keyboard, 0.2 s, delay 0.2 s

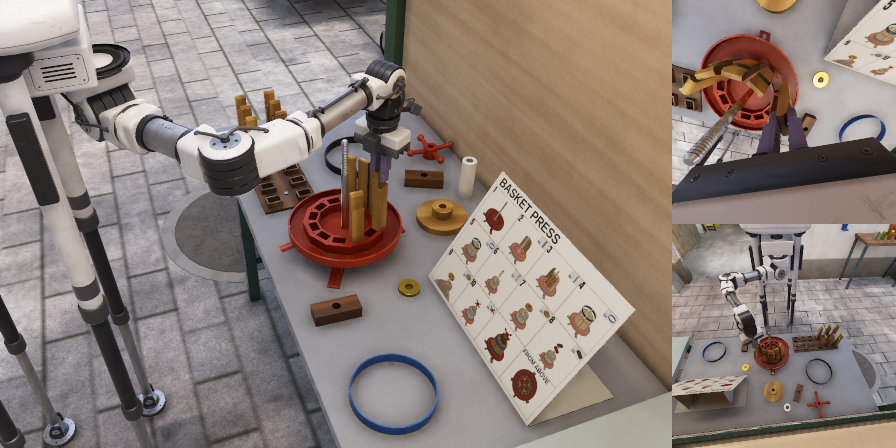R 87 804 1127, 0 100 0, 76 0 -65, 11. Base. Camera 1798, -1 64 77, 100 1 0

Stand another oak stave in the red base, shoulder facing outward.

> f5 w1 x11
